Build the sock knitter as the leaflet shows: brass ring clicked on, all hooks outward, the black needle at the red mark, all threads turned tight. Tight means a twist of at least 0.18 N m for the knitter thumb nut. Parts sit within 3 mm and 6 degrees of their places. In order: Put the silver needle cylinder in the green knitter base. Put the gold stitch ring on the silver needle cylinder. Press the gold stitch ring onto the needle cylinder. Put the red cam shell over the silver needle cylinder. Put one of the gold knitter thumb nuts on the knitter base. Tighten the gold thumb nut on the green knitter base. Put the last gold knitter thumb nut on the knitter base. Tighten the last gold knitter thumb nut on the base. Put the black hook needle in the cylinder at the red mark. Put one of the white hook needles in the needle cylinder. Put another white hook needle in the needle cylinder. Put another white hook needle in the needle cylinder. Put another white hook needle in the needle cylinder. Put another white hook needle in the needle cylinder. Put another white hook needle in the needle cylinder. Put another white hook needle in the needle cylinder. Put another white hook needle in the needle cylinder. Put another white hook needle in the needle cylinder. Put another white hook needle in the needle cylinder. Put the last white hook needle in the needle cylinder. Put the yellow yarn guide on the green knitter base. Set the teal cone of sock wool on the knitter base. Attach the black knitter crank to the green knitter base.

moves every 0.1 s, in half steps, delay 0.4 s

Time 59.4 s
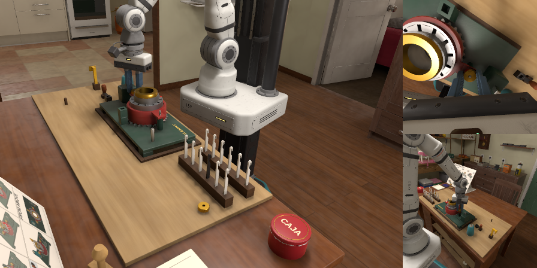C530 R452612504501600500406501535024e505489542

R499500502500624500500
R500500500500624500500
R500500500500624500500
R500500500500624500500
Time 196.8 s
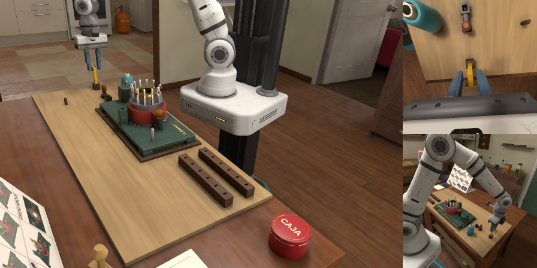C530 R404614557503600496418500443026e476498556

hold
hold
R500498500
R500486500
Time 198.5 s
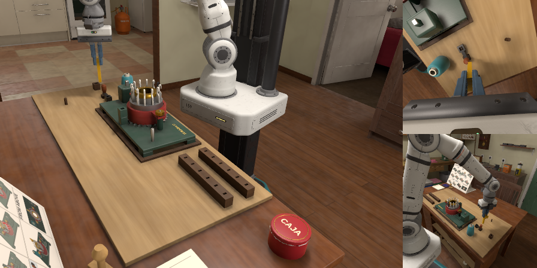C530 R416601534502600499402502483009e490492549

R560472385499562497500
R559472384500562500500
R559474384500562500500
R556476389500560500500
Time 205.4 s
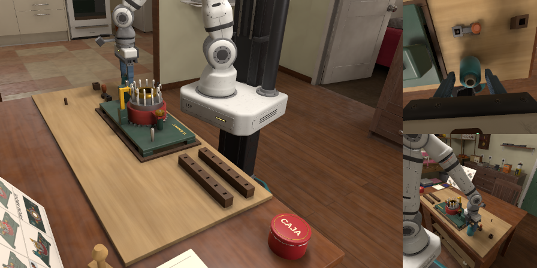C530 R438619544500600501447500585059e498490551

R500500500500500500497
hold
R500498500500500500497
hold
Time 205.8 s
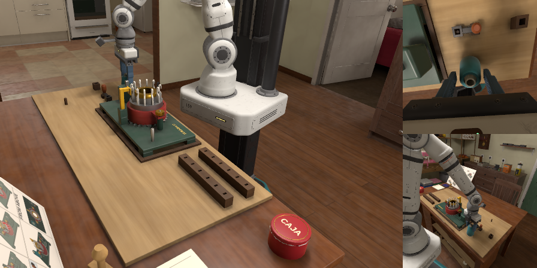C530 R438619544500600501447500585053e498490551

R500500500500500500497
hold
R500500500500500500497
hold
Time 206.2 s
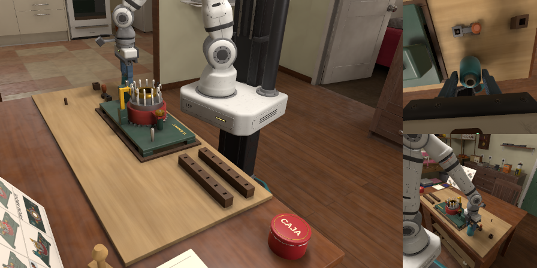C530 R438618544500600501447500585047e498490551

R500498500500500500497
hold
hold
R500498500
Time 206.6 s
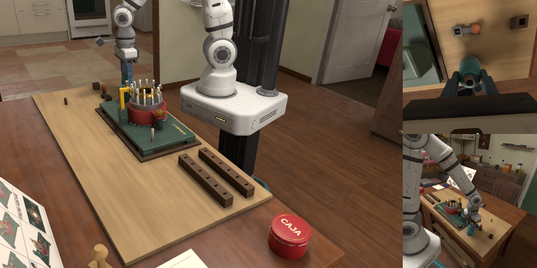C530 R438619544500600501447500585042e498490551

R500488500
R500472500
R500444500
R502416497
R509394482
R515384464
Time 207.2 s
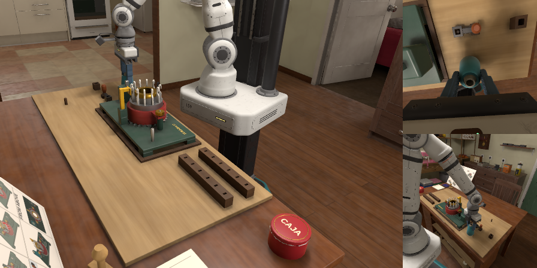C530 R438616544500600501447500585041e500489551

R523392439
R528408419
R536430398
R541448387498500499500
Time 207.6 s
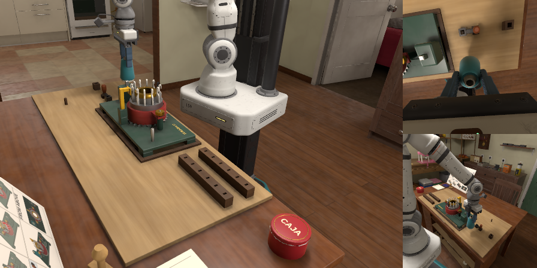C530 R439596541500600501447499585041e516487553

R545468380
R544480377
R546494374
R546500374
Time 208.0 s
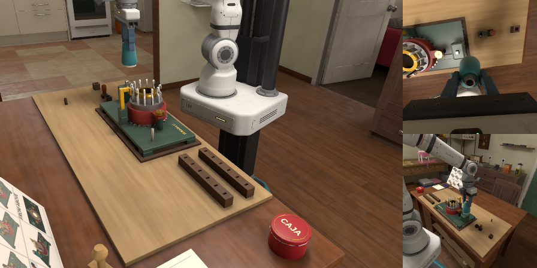C530 R445582525500600501447499585041e524487555

R546504374
R546506374
R547508372
R546510374
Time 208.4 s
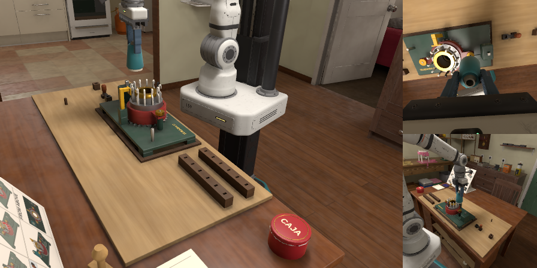C530 R456578497500600501448499585041e521487554

R545516375
R543526379
R537540401
R526554427
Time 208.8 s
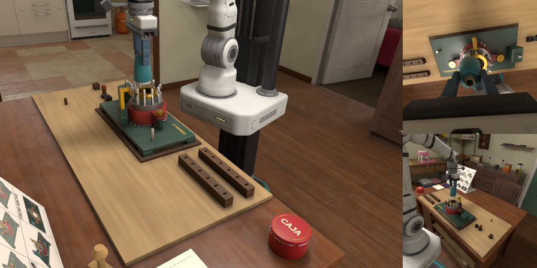C530 R464579476500600501448499585041e516487547

R514568462
R505576484
R502562497
R500540500498500499500
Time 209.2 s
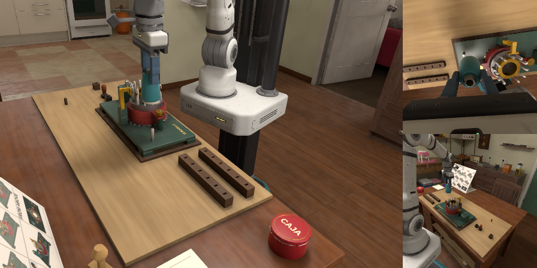C530 R472584454500600501448499585041e511490532

R500520500
hold
hold
hold
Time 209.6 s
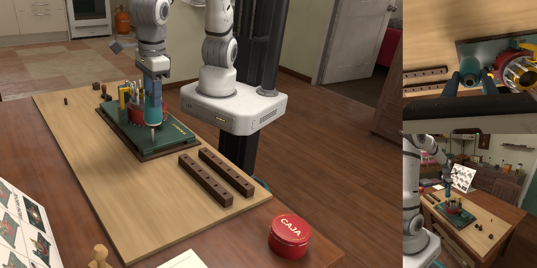C530 R473598451500600501447499585041e507493523

R498506499
R496512500
R497520501
R499524502
R500534500
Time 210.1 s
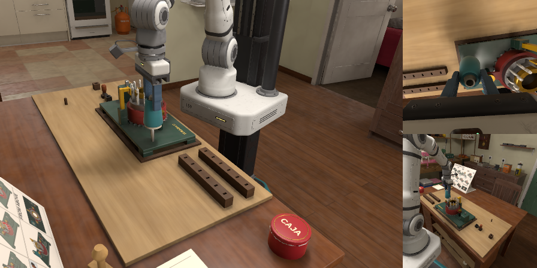C530 R473599451500600500447500585041e507493522

R500542500
R500542500
R500532500
R500516500
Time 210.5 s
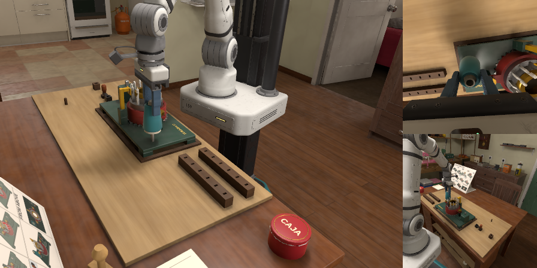C530 R473604451500600501447500585041e506494520

hold
hold
hold
R500500500500500500516
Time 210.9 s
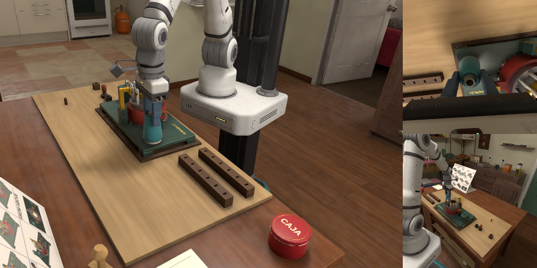C530 R473611450500600501447500585041e504496517

hold
hold
hold
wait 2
R500494500
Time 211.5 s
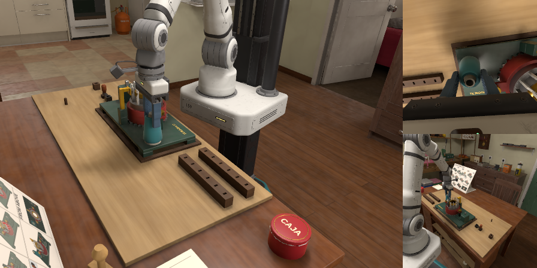C530 R473611450500600501447500585052e504496516

R500482500
R499458502
R500432504
R492418516500492500500
R480418533500480500500
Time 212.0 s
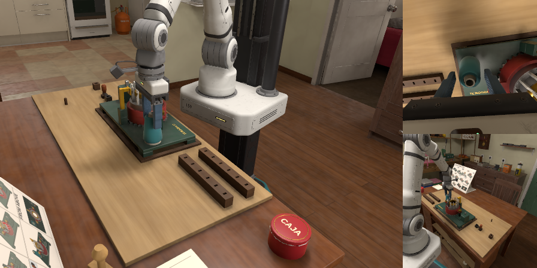C530 R473611450500600501447500585057e504496517

R462434559500466500500
R447456585500452500500
R436482602502442501497
R432502608502438501500
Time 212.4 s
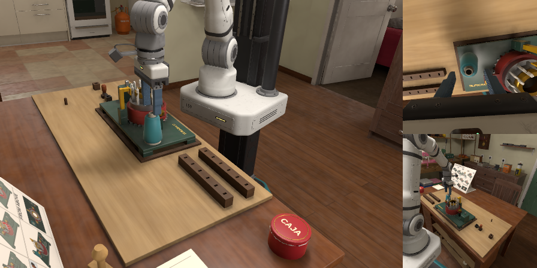C530 R472597452500600500444500583057e507492526

R431514610502436501500
R431518610502436501496
R431520610502438501493
R429520609502438501500
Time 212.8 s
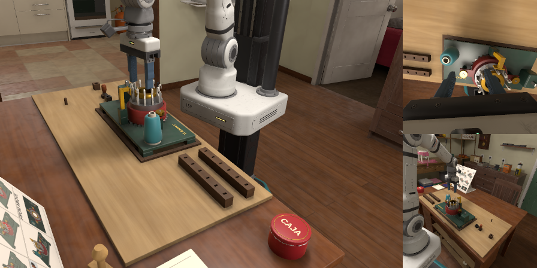C530 R461589470500600500419500559056e509489537

R429522609502436501496
R431526610501436503500
R433534607501438503497
R434544605503440502500
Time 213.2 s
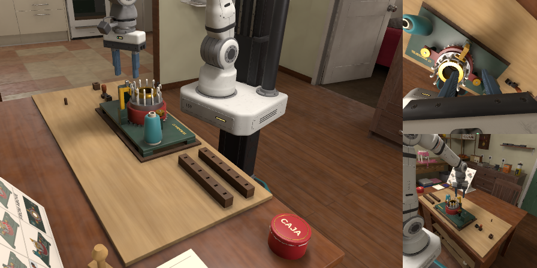C530 R448592489501600500403501524047e508488542

R439562597503446502497
R447582585502452501500
R459592564502462501500
R472594542502476501500
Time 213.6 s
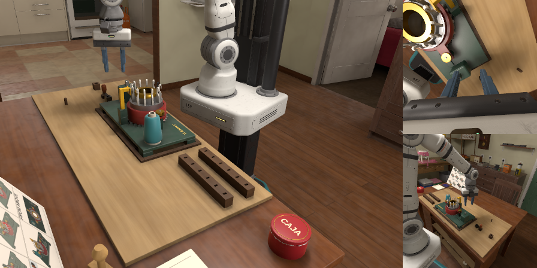C530 R433598513500600500403500475040e502489545

R485580521502488501500
R495556509
R498530503
R500512500
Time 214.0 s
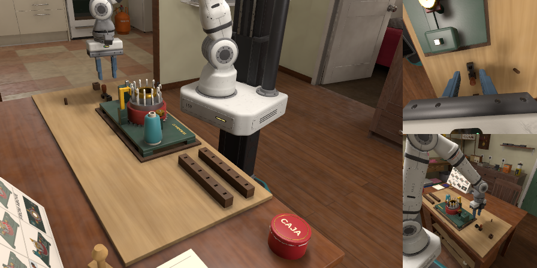C530 R424612527501600500414501448037e491492545

hold
hold
hold
R504514500500498500500
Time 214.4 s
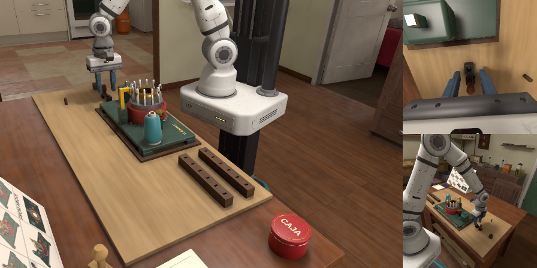C530 R422624530500600501417501444037e481496544

R505530499
R505538499
R502534501500500500462
R502522501
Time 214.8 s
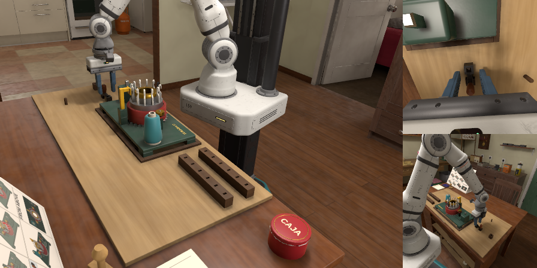C530 R422625530500600501417501444037e481496544

R500508500
hold
hold
hold
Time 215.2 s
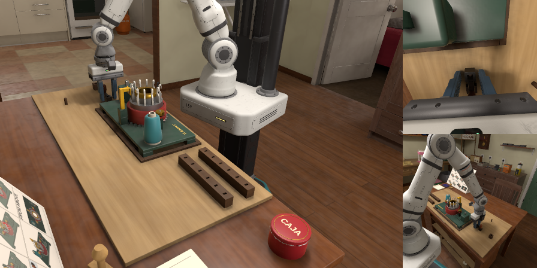C530 R423632530500600501418501443026e476499542

R500498500
R500488500
R500472500
R501442498500506500500
R507418497500514500500
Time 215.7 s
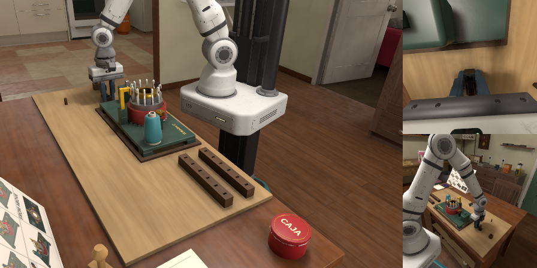C530 R423632530500600501418501443020e476499542

R519404488500542500500
R531404479500570500500
R540424473500590500500
R543446472500598500500
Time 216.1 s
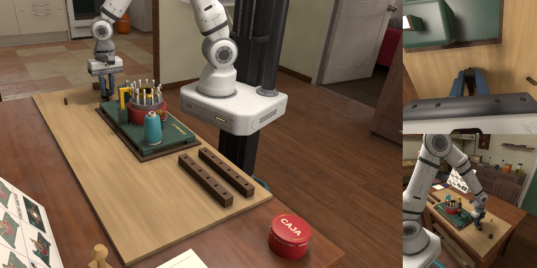C530 R423622529500600501415501447020e484495544

R544466470498602499500
R544474470498602499500
R544480470498602499500
R541482471500598500500
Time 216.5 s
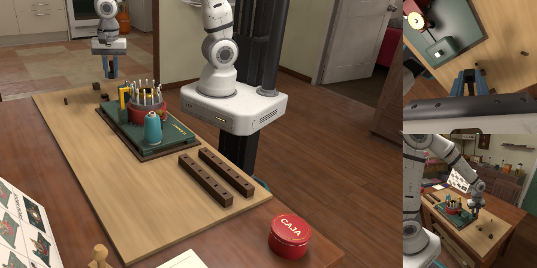C530 R430606525500600501400500501020e499490546

R532492477500578500500
R523502486500552500500
R509514494498526499500
R504518498
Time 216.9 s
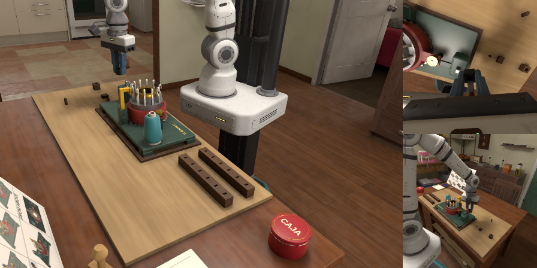C530 R439602519500600501425499566020e508488548

R500514500
hold
hold
hold
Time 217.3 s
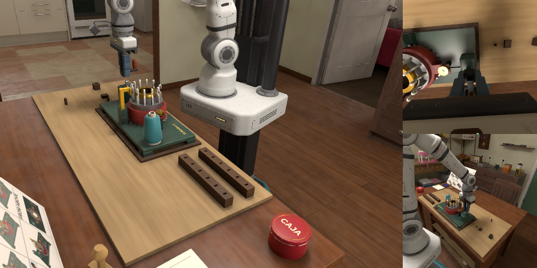C530 R442604517500600501443500582020e508488548

R504502500
R510504499501500498500
R508506498
R503508499
R500512500
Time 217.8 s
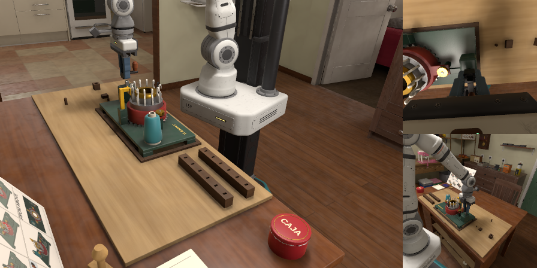C530 R442604517500600501443500582020e508488547

R500516500
R500520500
R500522500
R500520500
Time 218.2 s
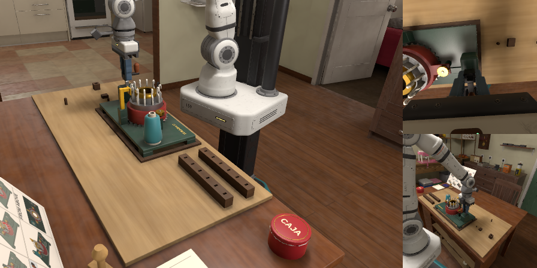C530 R443606517501600501443500582020e507488547

R500514500
R500508500
hold
hold
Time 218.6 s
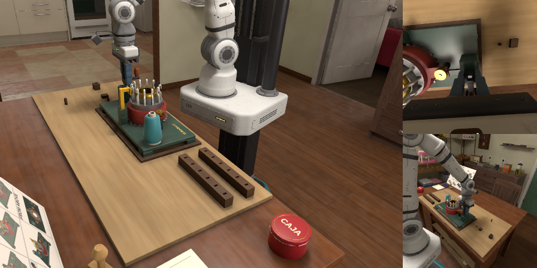C530 R443610517501600501443500582020e504489546

R500502500500502500516
hold
R500502500500500500500
hold
hold
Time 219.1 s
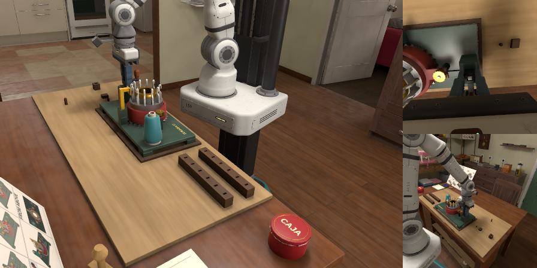C530 R443611517501600501443500582020e504489545

hold
R500494500
R500482500
R500462500
R501438503
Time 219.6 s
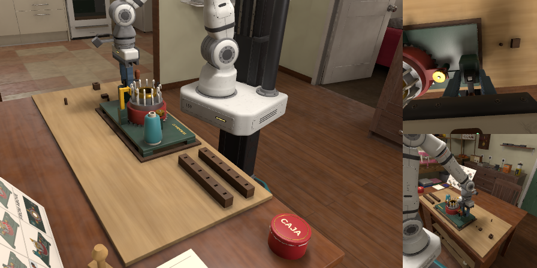C530 R443612517501600501443500582036e503489545

R500416512500500500505
R495400527
R493402543500500500540
R491416550500500500540
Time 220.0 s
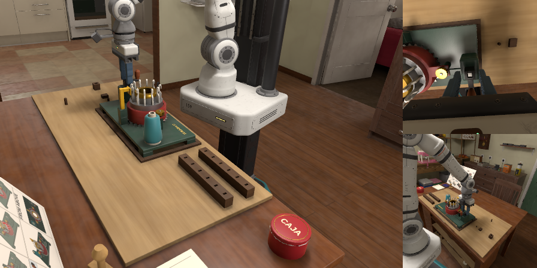C530 R443604517501600501443500582036e508488548

R493440547500500500540
R494462534501500498540
R498482520503500499532
R498492508
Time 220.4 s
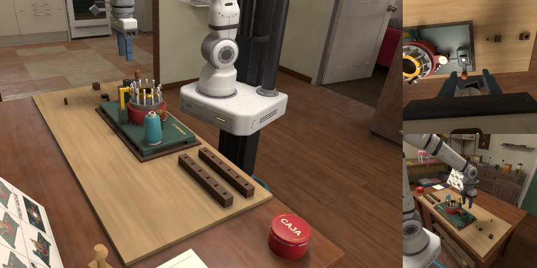C530 R442587523501600501443500582054e518487552

hold
hold
hold
hold
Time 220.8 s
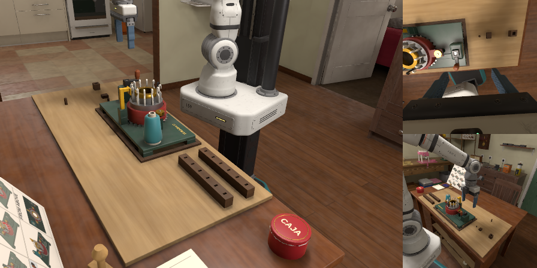C530 R441580529501600501443500582095e523487554

hold
hold
hold
hold
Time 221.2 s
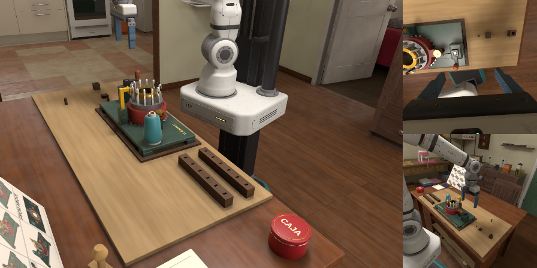C530 R441580529501600501443499582100e523487554

hold
hold
hold
hold
